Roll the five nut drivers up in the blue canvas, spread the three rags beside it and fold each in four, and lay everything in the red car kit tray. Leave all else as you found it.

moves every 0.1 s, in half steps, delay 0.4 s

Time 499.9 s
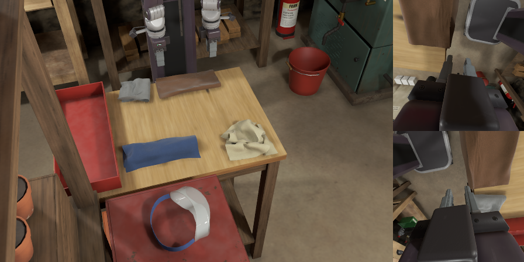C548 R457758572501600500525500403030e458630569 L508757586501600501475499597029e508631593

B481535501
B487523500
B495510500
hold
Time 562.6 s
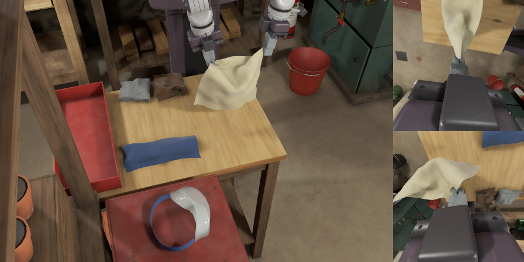C548 R504708502516599504404517476002e474607550 L549707513484598492475503597002e551608573

R502536488496500502500 L508530491499500502500
R500534494 L505530494
R499532504 L502530504
R496532515500500500500 L498532514502502501500
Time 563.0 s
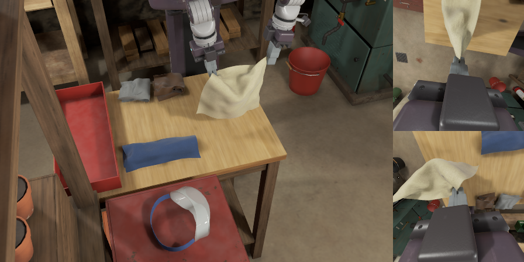C548 R505715497514599502404514476002e476612546 L552713509482598492475504597002e554613568

R492532525503500500500 L494534526
R491532532504502501500 L491534532503500500500
R490532533 L492532535504500501500
R490530533502500501500 L490530533
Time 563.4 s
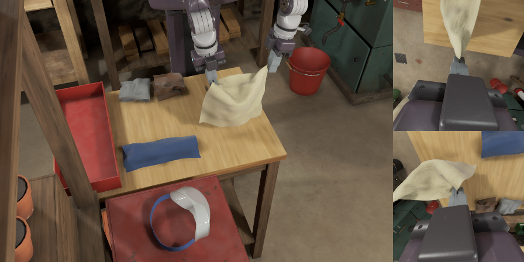C548 R505723496514599501404514475002e478617542 L553720508481598492475503597002e555618565

R491530532 L491530532504500501500
R493528530 L493528530
R493528530 L493528530
R491526529 L492526528502500501500
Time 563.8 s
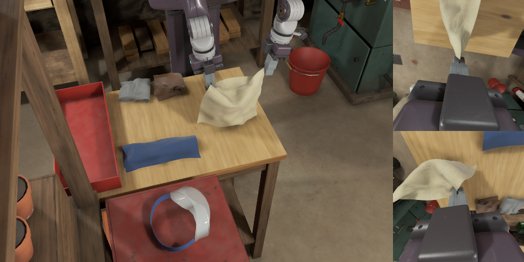C548 R503730502513599503404514476002e479619541 L552727514480598494475501597002e555620564

R491526529 L492526528504500501500
R492524528 L494526529
R492524528 L494526529
R491524529 L493524530503500500500
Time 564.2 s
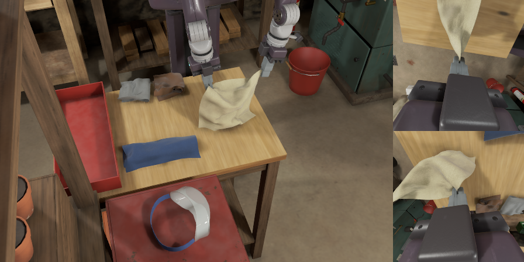C548 R502737508513599503404513476002e480621541 L550734520480598496475499597002e555622564

R490524531 L493524530504500501500
R491522529 L491524529
R491524532502500501500 L493524530502502501500
R491524532 L491524532504502501500
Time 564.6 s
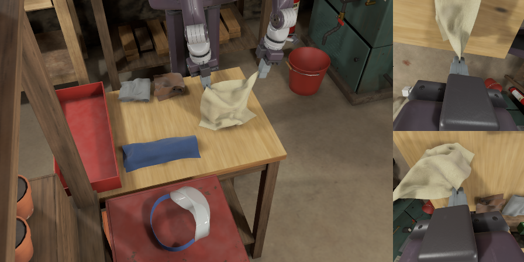C548 R500743514513599503404514476002e481623540 L549740526479598498475497597002e555624564

R491522532 L493524533504500501500
R490522533 L493522533503500500500
R489522535e504514501 L492522535503500500500
R490522536 L490522533504500501500
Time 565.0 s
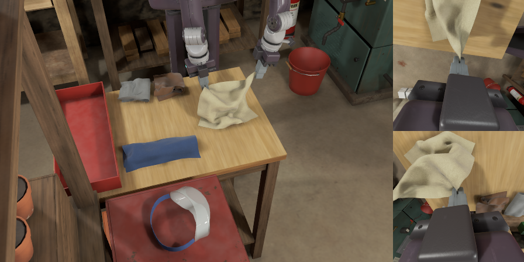C548 R499748520513599504404513476002e482625540 L547745532478598500476494597002e554627563

R490520533 L491524532
R491520532 L491522532503500503500
R491520532 L493522533
R491520532 L493522533503500500500
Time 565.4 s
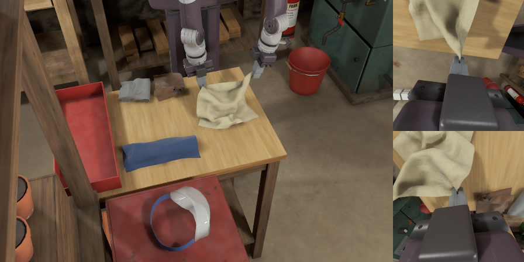C548 R497754527513599504404514476002e482629540 L545751539478598503476491597002e554630563

R490520533 L493524533503500500500
R490520533 L491524532503500500500
R493518530 L493524530503500500500
R492516528 L491522529
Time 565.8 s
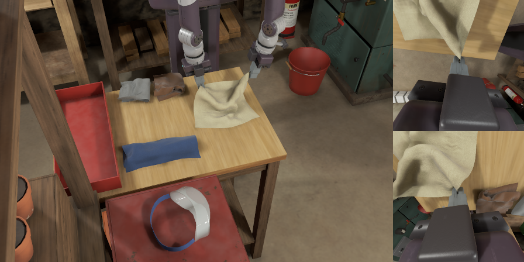C548 R495758534513599504404514476002e482633544 L544756546477597505476489596002e554634563

R493512523 L493516523502500501500e500514497
R496508517 L497510516
L498504509
hold
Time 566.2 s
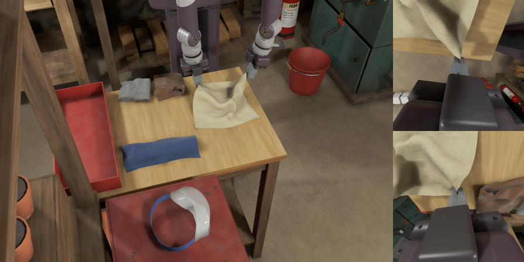C548 R494763540513599504404514476002e480637549 L542762552477597507475487596002e553638564

R499498502
hold
hold
R499500507506500502500 L499500507509502502500
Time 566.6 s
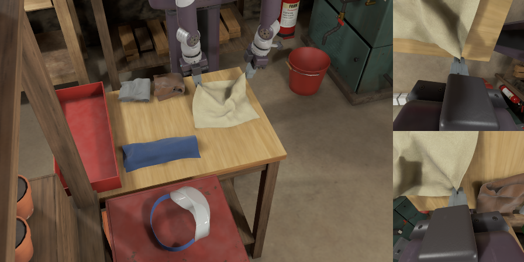C548 R493765543513599504404514476002e480639552 L541764555476597508475486596002e553640564

R498502512513500506500 L500502513517502504500
R497506516522500508500 L500506516523500507500
R497508519526502509500 L500506518528500508500
R499508523529502509500 L501506524533500507500
R499506523530500507500 L498506527535500508500
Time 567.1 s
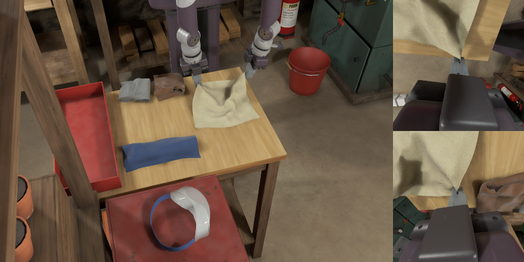C548 R493765544512599507404513476002e480639551 L541764556476596512476482596002e553640562

R498506521529500509500 L499506526532500509500
R496506517525500508500 L499504523529500506500
R497504516520500507500 L500502518525500505500
R498502512515500504500 L500502513517500504500
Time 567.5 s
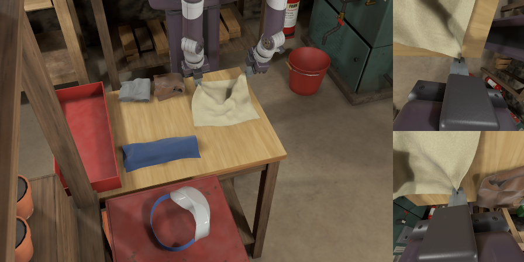C548 R492767548505596527403511479002e487641537 L541765559470590532478461589002e556645556

hold
R499500502502500501500
hold
hold
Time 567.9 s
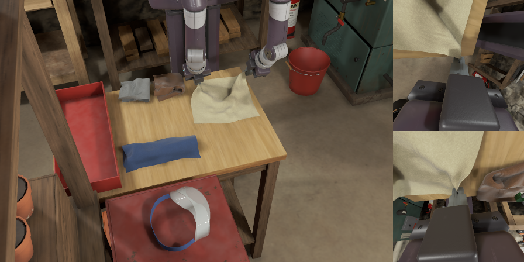C548 R492768551500590543402509480002e488647533 L541767563466580549480443580002e557653553

hold
hold
hold
R502500501 L497500500
hold
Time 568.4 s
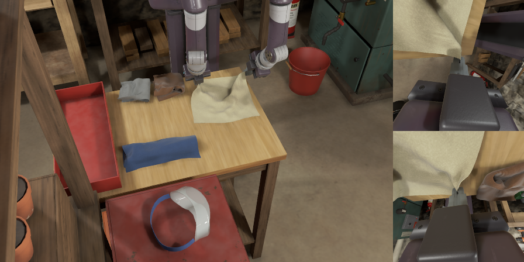C548 R491768552499589545402509480002e489648533 L541767564466579551480441579002e558655553

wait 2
R499498502 B496500500
B483500499
B468501499
B458502499
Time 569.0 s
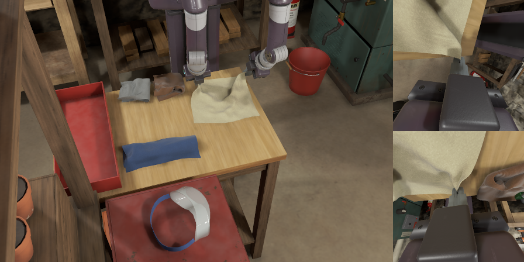C548 R492768551499589545402509480002e489648533 L541767564466579550480441579002e558655553

L498494512 B457502499
B465501499
B481500499
hold
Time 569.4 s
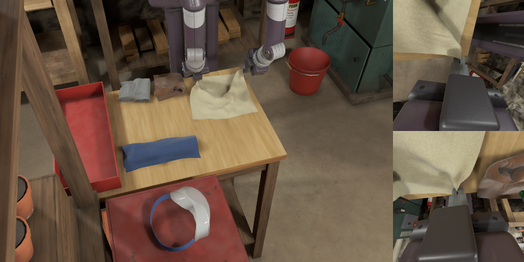C548 R489769560499589545402509480002e487648540 L539767572466579551480441578002e556655559

hold
hold
hold
hold
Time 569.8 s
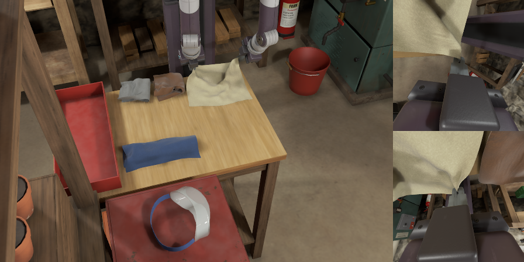C548 R486768574499590544402509481002e484648554 L536766586466580550480442579002e553655573

hold
hold
hold
R500498500500500500510 L500500500500500500510
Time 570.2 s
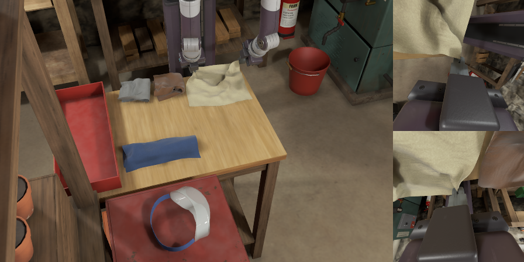C548 R487768572499589545402509481002e484648553 L536767583466579551480441579002e553655573

R499496504500500500517 L499498504500500500518
R500494506 L500498506
R499494504 L502498507
R490496505500498500500 L504498514
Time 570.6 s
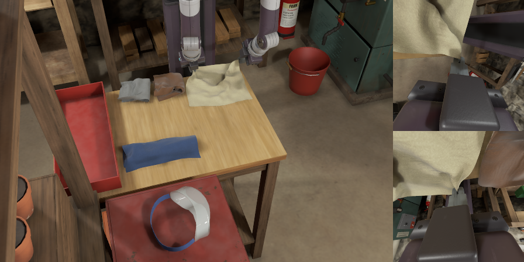C548 R487768572499589545402509481002e484648554 L536767584466579551480441579002e553655573

R482496509499498502500 L505498522
R477496509497498503500 L502500528
R475492508499496504506 L502496528500500500506
R481476504496492502500 L503476518493500496500
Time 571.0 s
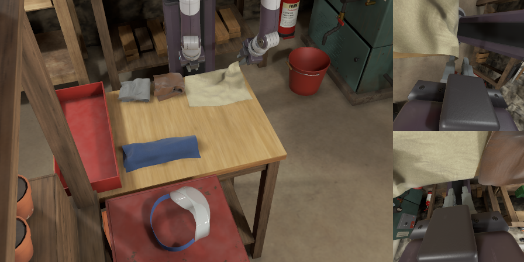C548 R486767572499589545402509481019e484647554 L537767585466579551480441579020e553655573

R486456501491488498504 L502456510485502493504
R489442501487482494500 L500442506481504489500
R492442501485478493500 L500442503478504486500
R497456497486476491500 L500454497479504488500
